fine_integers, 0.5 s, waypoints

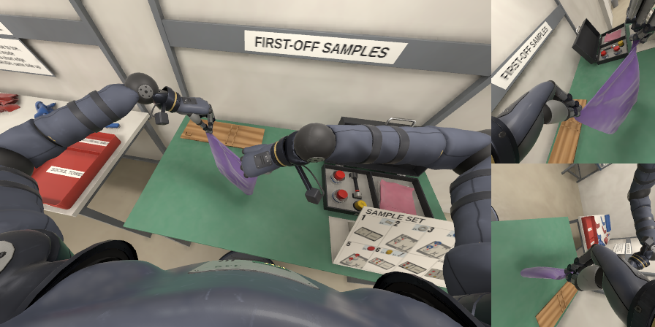R 379 6 1206, 47 7 -88, -33 94 -10, 0, tips 18 43 124, 26 52 126, 5 39 120, -10 43 56, -22 42 51. L 527 181 1208, 6 -12 -99, -49 86 -14, 0, tips 17 -44 125, 26 -51 126, 6 -47 125, -10 -43 56, -22 -41 51. Base. Head 6 57. Camera 120 7 1639, 54 5 -84, 10 -100 0
37877,647,120589,-4835,26026,-194,0,1762,4302,12385,2569,5172,12618,508,3943,12047,-1010,4274,5572,-2193,4185,5071,52711,18118,120791,-7894,30040,-2121,0,1651,-4408,12536,2558,-5110,12599,604,-4662,12513,-992,-4287,5598,-2164,-4136,5077,0,0,0,996,9992

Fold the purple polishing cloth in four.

38534,1447,120578,-4203,25442,-249,0,1841,6933,11078,1838,3378,11759,406,3402,11708,-1061,4210,5620,-2155,4184,5073,53536,19117,120727,-7896,30029,-2115,3,1903,-7612,11023,1826,-3267,11785,424,-3374,11684,-1005,-4313,5586,-2122,-4137,5069,2,0,-5,1024,9981
